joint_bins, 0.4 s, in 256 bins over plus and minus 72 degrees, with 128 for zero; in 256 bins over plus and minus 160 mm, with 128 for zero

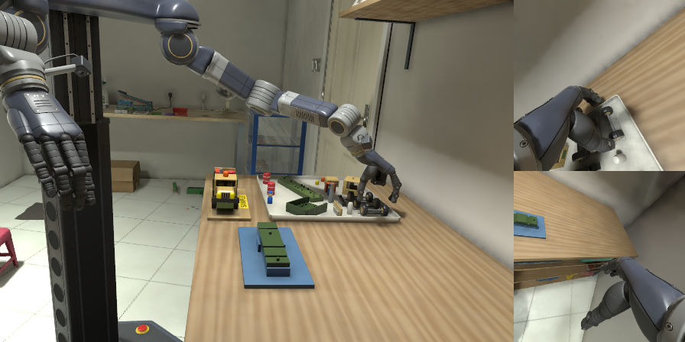R joints 80 40 -66 128 40 -98 16, 401 -287 203, 0 0 -100, 100 0 0, 96, tips 15 -12 123, 21 106 124, 4 106 125, -13 107 122, -28 104 102. L joints 54 63 -82 59 32 -60 58, 613 463 59, 0 0 -100, -73 -68 0, 79, tips 15 0 125, 24 -94 126, 6 -94 125, -10 -40 66, -21 -39 59. Torso joints 631. Base. Camera 928 -538 387, -57 78 -27, 80 60 6

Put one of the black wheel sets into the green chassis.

128 128 128 128 128 128 128 255 128 128 128 128 128 128 128 128 128 128 128 128 128 128 128 128 126 127 127 126 131 128 210 128 128 128 128 128 128 128 128 128 128 128 128 128 128 128 128 128 128 128
